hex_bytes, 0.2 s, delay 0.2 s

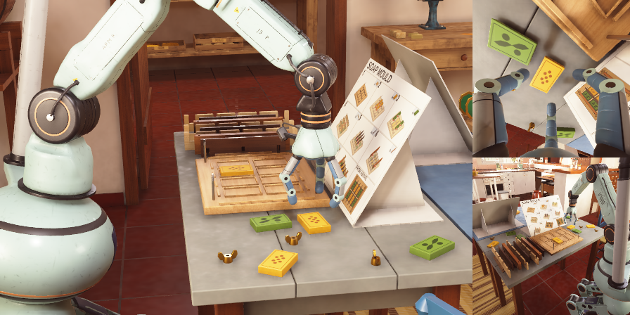R 146 559 1440, 0 100 1, 97 0 25, 78, tips 0 -47 146, 40 23 146, -40 24 146. Base. Camera 622, -1 31 95, 100 3 0

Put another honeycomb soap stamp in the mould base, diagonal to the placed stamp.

7F97FB81580080080073D800800800800800800800800800800800800
